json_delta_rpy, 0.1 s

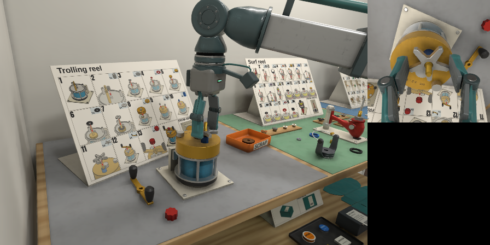R 538 -531 148, 0 0 -100, 91 42 0, 55. Base. Camera 846 -104 336, -48 -82 -32, -87 50 3

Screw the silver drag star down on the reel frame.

{"arm": {"rotation": {"roll": 0.0, "pitch": 0.0, "yaw": -11.6}, "grip": 0.50}}
